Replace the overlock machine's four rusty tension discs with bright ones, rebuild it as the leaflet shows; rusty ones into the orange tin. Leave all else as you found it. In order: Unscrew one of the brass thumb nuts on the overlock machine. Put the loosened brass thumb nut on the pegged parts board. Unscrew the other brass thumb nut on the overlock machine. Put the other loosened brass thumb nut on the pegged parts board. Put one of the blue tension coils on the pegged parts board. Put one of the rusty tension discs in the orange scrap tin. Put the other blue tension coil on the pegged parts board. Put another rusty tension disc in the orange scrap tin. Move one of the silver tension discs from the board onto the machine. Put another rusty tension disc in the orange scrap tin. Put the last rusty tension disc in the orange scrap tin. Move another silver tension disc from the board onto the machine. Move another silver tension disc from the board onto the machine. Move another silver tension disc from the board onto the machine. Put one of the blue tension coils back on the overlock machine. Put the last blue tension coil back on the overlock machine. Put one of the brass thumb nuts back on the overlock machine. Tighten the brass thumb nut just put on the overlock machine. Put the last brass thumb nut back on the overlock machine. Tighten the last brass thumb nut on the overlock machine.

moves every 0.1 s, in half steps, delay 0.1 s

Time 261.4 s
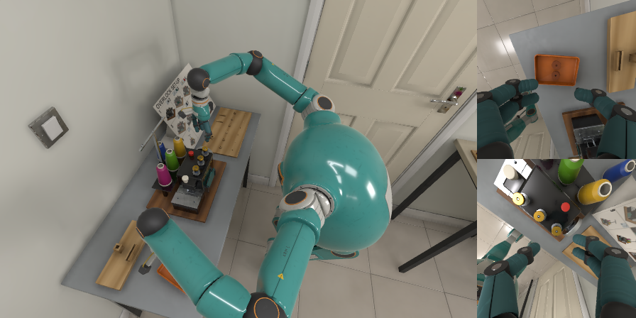C549 R471658424500600500433500574050t500466645i512533646m488533646e517614481 L457686311500600500413500549050t500534631i512467632m488467632e515624264

R516462523500404500500
R523474535501402498500e521494530
R528488543501402498500e530490539
R532494544500404500500e528500543
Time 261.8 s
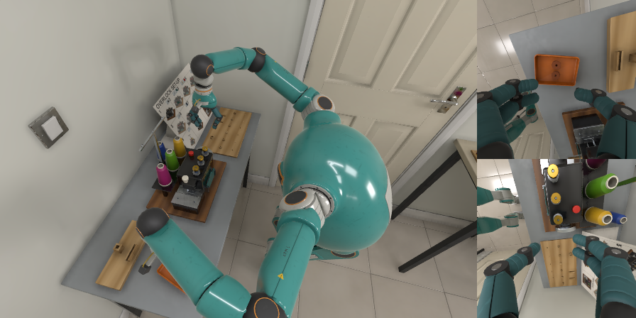C549 R475651431500600500401500510050t500466645i512533646m488533646e521613486 L457686311500600500413500549050t500534631i512467632m488467632e515624264

R532500544501404498500e534500545
R531500546501402498500e532498540
R532500544501402498500e531508542
R532500544501404498500e534508541
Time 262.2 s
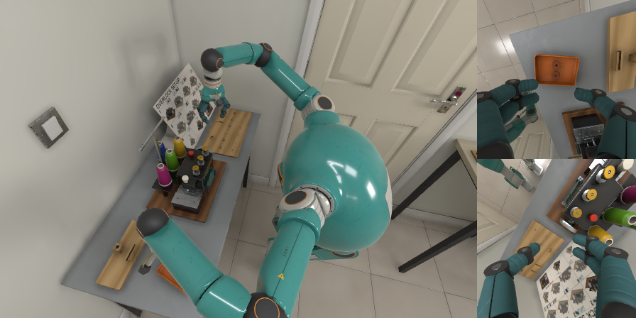C549 R482651441500600500419500441050t500466645i512533646m488533646e528614496 L457686311500600500413500549050t500534631i512467632m488467632e515624264

R531500546500404500500e537502538
R532500544499404497500e535508537
R532500544501402498500e532516535
R529502545500404500500e537508533
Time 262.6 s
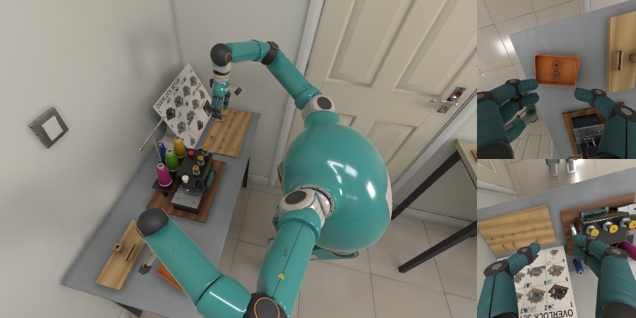C549 R489651451500600500479500402050t500466645i512533646m488533646e536616504 L457686311500600500413500549050t500534631i512467632m488467632e515624264

R531502546500404500500e544502532
R532500544501404498500e542506532
R531502542501402498500e535514528
R527502540500402500500e534514525
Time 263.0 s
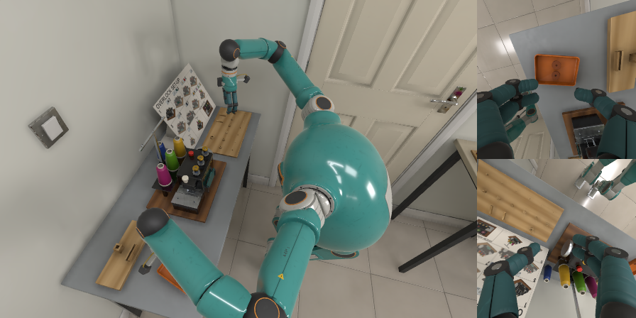C549 R495651460500600500541500409050t500466645i512533646m488533646e543617510 L457686311500600500413500549050t500534631i512467632m488467632e515624264

R523504535500404500500
R519502529500406500500
R515500520501418498500e523498511
R511500514501438498500e520490505
